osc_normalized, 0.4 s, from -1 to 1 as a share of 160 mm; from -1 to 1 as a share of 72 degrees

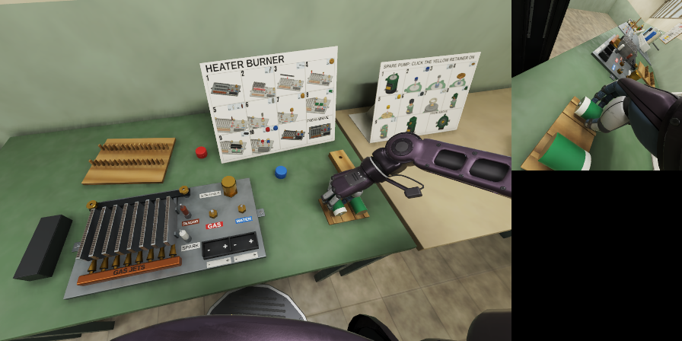R 385 -204 46, 0 0 -100, -26 96 0, 28, tips 11 22 106, 20 62 106, 3 63 105, -8 34 56, -18 33 50. Base. Camera 125 1 531, 59 4 -81, 6 -100 0

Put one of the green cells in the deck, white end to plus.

[-0.130, 0.288, 0.120, -0.021, -0.004, 0.229, 0.67, 0.000, 0.000, 0.000, 0.000, 0.000, 0.000, 0.000, 0.000, 0.000, 0.000, 0.000, 0.000, 0.000, 0.000, 0.000, 0.000, 0.000, 0.000]
